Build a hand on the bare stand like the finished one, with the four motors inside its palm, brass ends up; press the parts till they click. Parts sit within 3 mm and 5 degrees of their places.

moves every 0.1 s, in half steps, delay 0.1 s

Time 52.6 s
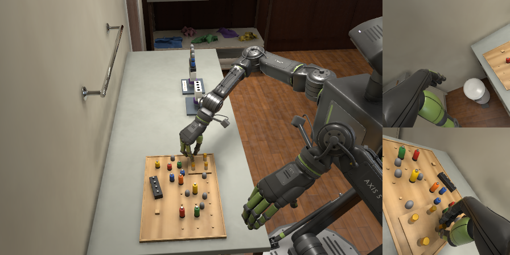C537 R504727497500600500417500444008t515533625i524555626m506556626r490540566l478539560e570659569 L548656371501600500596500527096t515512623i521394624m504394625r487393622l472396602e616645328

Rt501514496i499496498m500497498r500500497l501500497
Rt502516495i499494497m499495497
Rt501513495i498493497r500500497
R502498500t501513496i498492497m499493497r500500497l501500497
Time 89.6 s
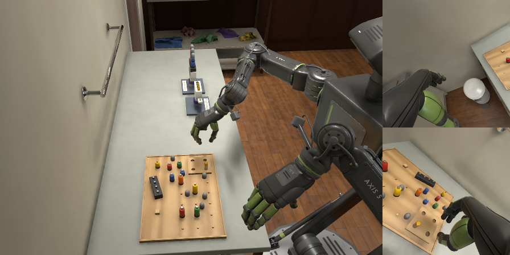C537 R517709493500600501400500492027t515525624i524568625m506568625r490541566l479539560e568656568 L548656371501600500596499527096t515512623i521394624m504394625r487393622l472396602e617644328

R503540470500500500500
R502524491
hold
R502498501500500500500
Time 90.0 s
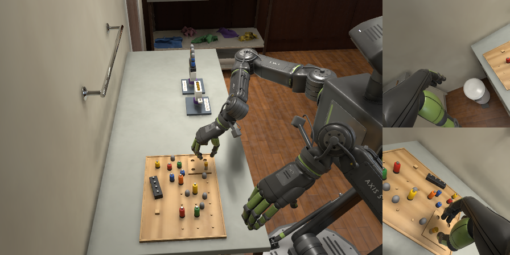C537 R517717485500600501400500492027t515525624i524568625m506568625r490541566l479539560e561659561 L548656371501600500596500527096t515512623i521394624m504394625r487393622l472396602e617644328

hold
R500500500
R500508502
R502520501
R502528501
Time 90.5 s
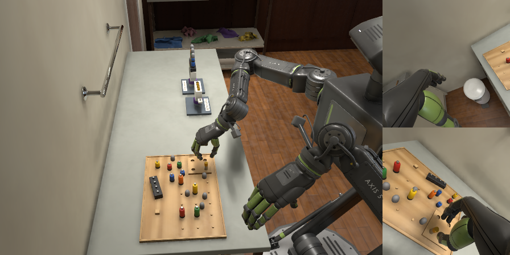C537 R517718485500600501400500492027t515525624i524568625m506568625r490541566l479539560e561659561 L548656371501600500596500527096t515512623i521394624m504394625r487393622l472396602e617644328

R502530500
R502526500
R502520501
R502512501
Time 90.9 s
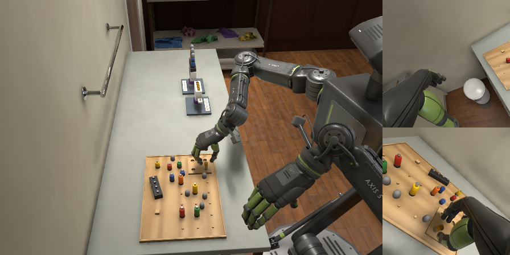C537 R517725485500600501400500492027t515525624i524568625m506568625r490541566l479539560e561662560 L548656371501600500596500527096t515512623i521394624m504394625r487393622l472396602e617644328

R500506502
R500502500
hold
hold
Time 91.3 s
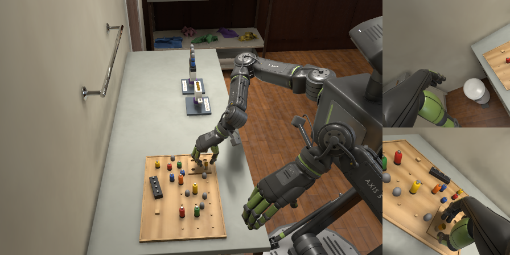C537 R517727485500600501400500492027t515525624i524568625m506568625r490541566l479539560e561663560 L548656371500600500596500527096t515512623i521394624m504394625r487393622l472396602e617644328

Rt500505500i500496500m500496500
hold
Ri500496500m500496500
Rt500504500i500496500m500496500
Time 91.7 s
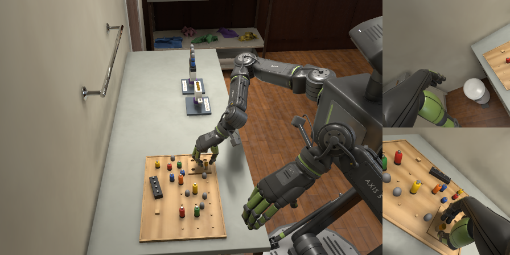C537 R517727485500600501400500492020t515529624i524564625m506565625r490541566l479539560e561663560 L548656371500600500596500527096t515512623i521394624m504394625r487393622l472396602e617644328

Rt500503500i500496500m500496500
Rt500503500i500496500m500496500
Rt500504500i500496500m500495500
Rt500504500i500496500m500495500
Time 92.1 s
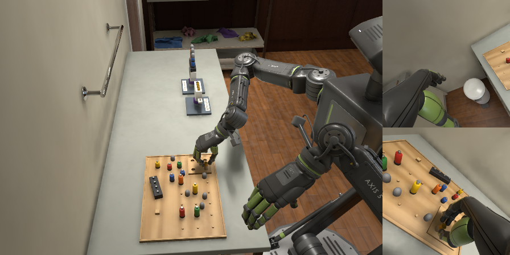C537 R517727485500600501400500492012t515533624i524560625m506560625r490541566l479539560e561663560 L548656371501600500596500527096t515512623i521394624m504394625r487393622l472396602e617644328

Rt500504500i500495500m500495500
Rt500499500i500499500m500495500
Rt500504498i499499499m500499499
Rt501510497i499497499m500498498r500500498l500501498
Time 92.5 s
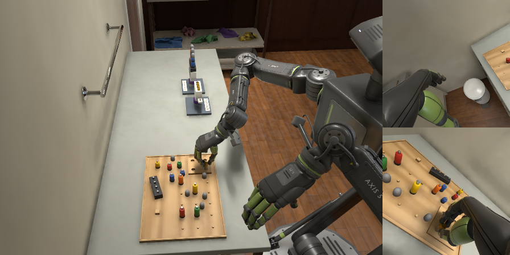C537 R517727485500600501400500492008t515533625i524557626m507556626r490541566l479539560e561663560 L548656371500600500596500527096t515512623i521394624m504394625r487393622l472396602e617644328

Rt501512497i499497499r500500497l501500497
Rt500509498i499496499
Ri499495498m499496498r500500497l501500497
Rr500500497
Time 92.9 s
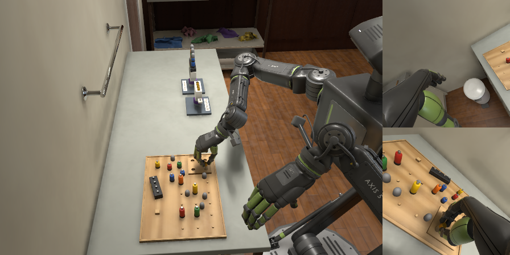C537 R517727485500600501400500492006t516536624i524558626m507557625r490540563l479539557e561663560 L548656371500600500596500527096t515512623i521394624m504394625r487393622l472396602e617644328

Rl500500498
Rt500509497r500500497l500500498
Rl500500498
R502498501t501509497m500496498r500501497l500501498
Ri499495498l500501498
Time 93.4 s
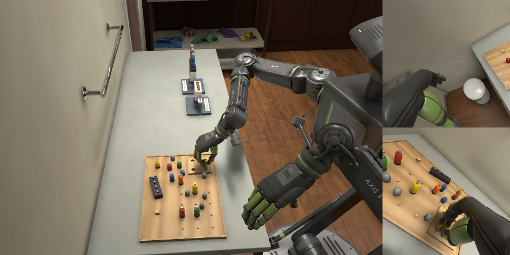C537 R517727485500600501400500492006t515536624i524557625m506557625r491540559l479540553e561663560 L548656371501600500596500527096t515512623i521394624m504394625r487393622l472396602e617644328

R502498501m500495498
Ri499494498r499501499l500501499
Rt500510497r499501499l500501499
hold
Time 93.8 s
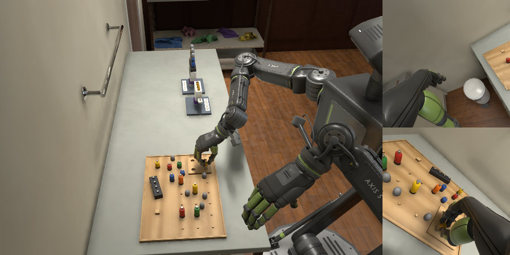C537 R518727485500600501400500492006t515536624i524557625m506556625r490541557l479541552e561663560 L548656371501600500596500527096t515512623i521394624m504394625r487393622l472396602e617644328

R502490501r500501499l500501499
R502476501
R500462515t501511496m500495498r500501499
R499452537
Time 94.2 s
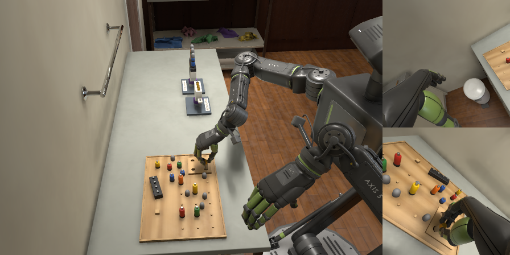C537 R518724486500600501400500492005t515536624i524557625m506557625r490542556l478542551e561662561 L548656371501600500596499527096t515512623i521394624m504394625r487393622l472396602e617644328

R499446562
R499446585
R498450598
R499456601
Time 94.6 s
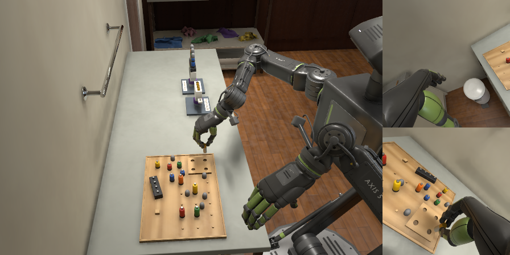C537 R517713500500600501400500492005t515537624i524557625m506557625r490543556l478542551e572658570 L548656371500600500596500527096t515512623i521394624m504394625r487393622l472396602e617644328

R498460604
R498464604
R496464604e579498527
R496464604e571502521
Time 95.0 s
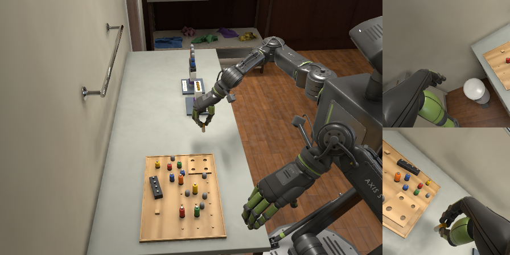C537 R516705523500600501400500492005t515537624i524557625m506557625r490543556l478542551e590655580 L548656371501600500596499527096t515512623i521394624m504394625r487393622l472396602e617644328

R498468606e565504519
R498468606e557502512
R498470606e546502509
R496472606e536502505
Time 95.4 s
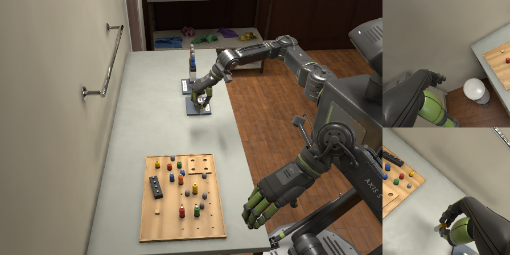C537 R515699546500600500400500492005t515537624i524557625m506557625r490543556l478542551e605655584 L548656371500600500596500527096t515512623i521394624m504394625r487393622l472396602e617645328

R496474606e527504501
R496476606e519506501
R497476608e511504501
R498478606e502502500
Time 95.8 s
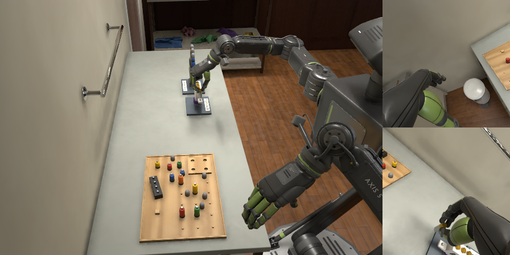C537 R513694569500600500400500492005t515537624i524557625m506557625r490543556l478542551e611656585 L548656372500600500596500527096t515512623i521394624m504394625r487393622l472396602e617645328

R498482606e494502500
R496486606
R496492606
R497498602
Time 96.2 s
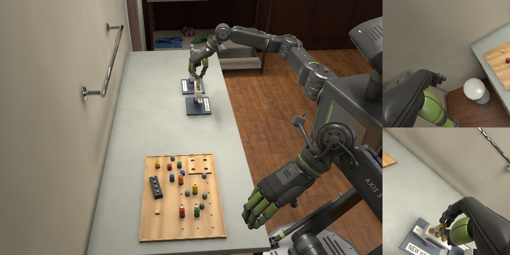C537 R512690592500600500400500492005t515537624i524557625m506557625r490543556l478542551e610656585 L548656372500600500596500527096t515512623i521394624m504394625r487393622l472396602e617644328

R498512581
R500526548
R501526518t501510497i498493498m500494497
R501512504
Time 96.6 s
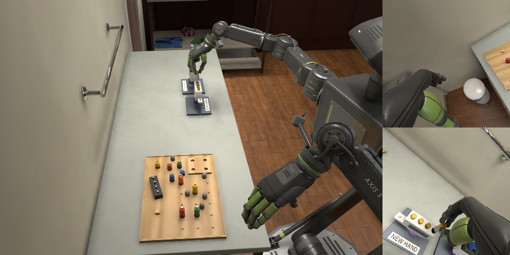C537 R512694607500600500400500492005t515537624i524557625m506557625r490543556l478542551e605655584 L548656372500600500596500527096t515512623i521394624m504394625r487393622l472396602e617644328

R502500500502502500500
hold
hold
R502500500499500504500
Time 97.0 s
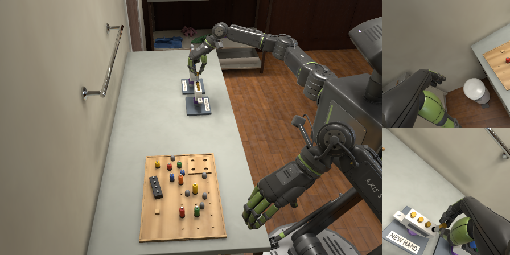C537 R512695607500600501400501493005t515536624i524557625m506556625r490543556l478542551e605655584 L548656371500600500596500527096t515512623i521394624m504394625r487393622l472396602e617644328

R504502499496500507500
R503504497
R501506498
R500506498
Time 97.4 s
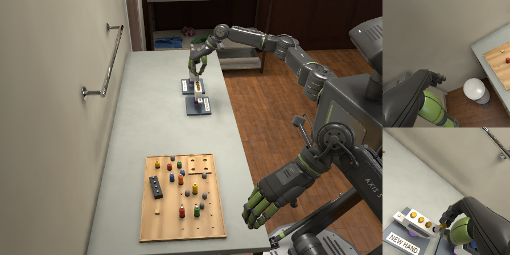C537 R512697607497600499400497493005t515536624i524557625m506556625r490543556l478542551e606656584 L548656372500600500596500527096t515512623i521394624m504394625r487393622l472396602e617644328

R500506498
R501506498
R501508498
R502508500
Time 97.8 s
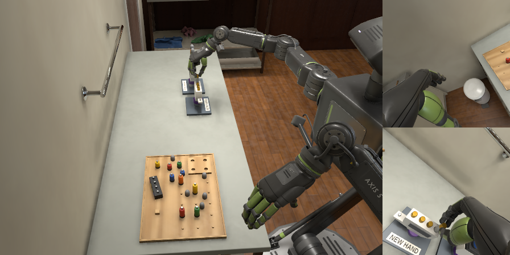C537 R512699607497600499400497493005t515536624i524557625m506556625r490543556l478542551e606656584 L548656371500600500596500527096t515512623i521394624m504394625r487393622l472396602e617644328

R502506500
hold
hold
R501498498
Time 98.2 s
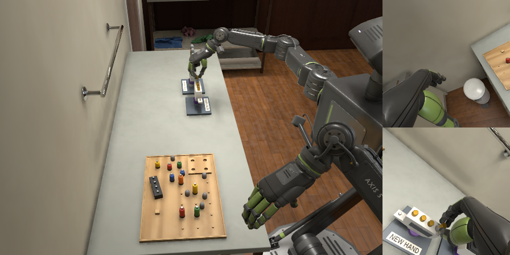C537 R512700607497600499400497493005t515536624i524557625m506556625r490543556l478542551e606656584 L548656371500600500596500527096t515512623i521394624m504394625r487393622l472396602e617644328

hold
hold
R502508500
R502518500
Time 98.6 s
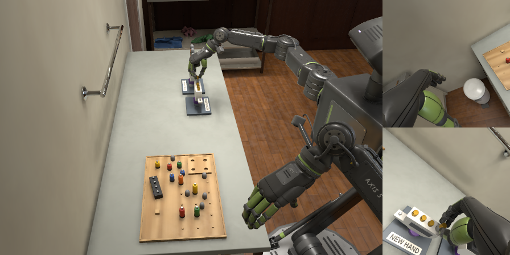C537 R512700607497600499400497493005t515536624i524557625m506556625r490543556l478542551e606656584 L548656371500600500596500527096t515512623i521394624m504394625r487393622l472396602e617644328

R502524500
R501522498
R501512498
hold
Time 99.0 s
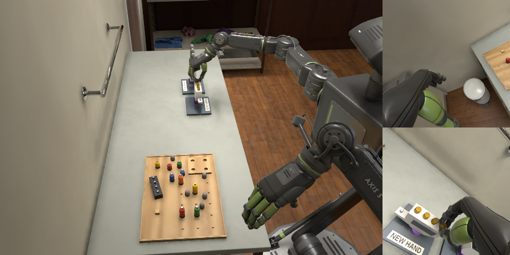C537 R512706607497600499400497493005t515536624i524557625m506556625r490543556l478542551e607656584 L548656371500600500596500527096t515512623i521394624m504394625r487393622l472396602e617644328

hold
R500500500
hold
hold
